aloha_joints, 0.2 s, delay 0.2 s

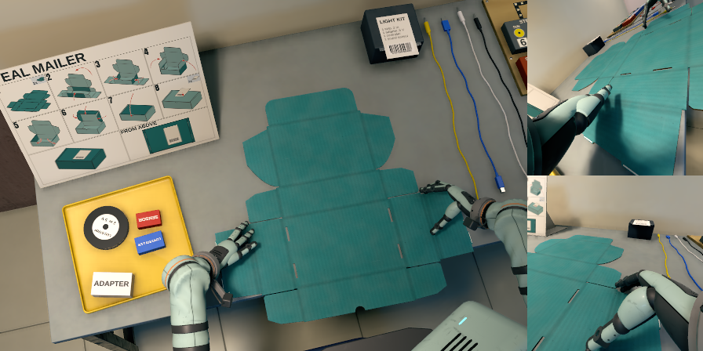R joints -1 21 3 110 69 -76 48, 414 -230 825, -1 65 -76, 98 -14 -13, 81, tips 13 -10 103, 18 89 104, 1 91 105. L joints 5 19 -1 105 73 -92 2, 401 212 793, -13 -16 -98, -80 61 0, 23, tips 47 -87 62, 23 -117 86, 2 -129 86. Torso joints 285. Base. Camera 92 216 2143, 34 -8 -94, -23 -97 0
[0.094, 0.327, -0.014, 1.840, 1.281, -1.605, 0.033, 0.28, 0.047, -0.087, 0.062, 0.023, -0.117, 0.086, 0.002, -0.129, 0.086, -0.021, 0.374, 0.050, 1.926, 1.205, -1.330, 0.831, 1.00, 0.013, -0.010, 0.103, 0.018, 0.089, 0.104, 0.001, 0.091, 0.105, 0.285, 0.000, 0.000, 0.000]

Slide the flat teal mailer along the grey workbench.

[-0.002, 0.405, 0.001, 1.875, 1.471, -1.620, -0.162, 0.25, 0.047, -0.087, 0.062, 0.022, -0.121, 0.081, 0.003, -0.122, 0.093, -0.073, 0.447, 0.039, 1.947, 1.365, -1.366, 0.740, 1.00, 0.013, -0.010, 0.103, 0.018, 0.089, 0.104, -0.002, 0.081, 0.107, 0.285, 0.000, 0.000, 0.000]
